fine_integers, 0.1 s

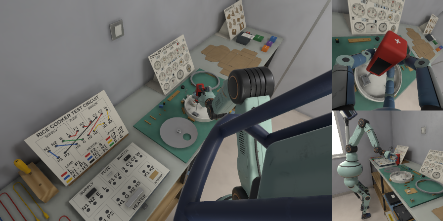R 431 -459 213, 65 -65 -39, -70 -71 1, 36, tips 0 -37 147, 14 15 143, -13 15 142. Base. Camera 106 337 967, 39 -54 -74, -79 -62 4
43137,-45918,21315,21385,-8675,14134,3555,0,-3713,14740,1382,1536,14271,-1257,1495,14194,0,0,0

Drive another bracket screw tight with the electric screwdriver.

43394,-45782,21411,21241,-8940,14011,2063,0,-1715,14137,1381,338,13968,-1059,495,13893,-1,-10,0
